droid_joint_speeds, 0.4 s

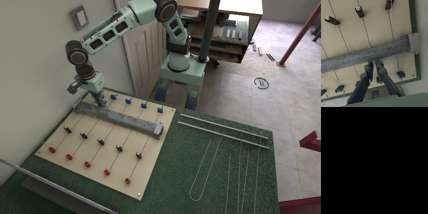R joints 2 36 -38 82 22 70 137, 520 -249 60, 0 0 -100, 1 -100 0, 11. Torso joints 236. Base. Camera 873 201 644, -58 -23 -78, -35 94 -2

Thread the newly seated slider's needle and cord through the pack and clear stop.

[-0.01, -0.04, -0.02, -0.03, -0.02, 0.06, 0.01, 0.92, 0.000, 0.000, 0.000, 0.000]
